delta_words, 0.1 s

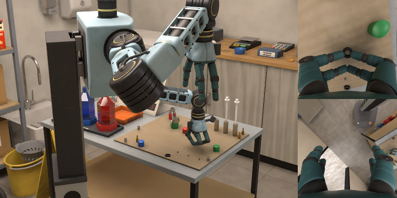R 133 355 1088, 0 100 0, -25 0 97, 112, tips 19 -66 131, 19 66 131, -19 66 131, -19 -66 131. L 203 817 1693, 0 100 0, 45 0 -89, 11, tips 19 14 108, 19 -13 108, -19 -6 108, -19 6 108. Base. Camera 839, 0 33 94, 100 1 0

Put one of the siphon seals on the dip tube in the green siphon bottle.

R left 1i500500500m500500500r500500500 L left 37 up 17 away 18 ccw 6 close 3t500499499i500502499m500503498r500498499 B500500500
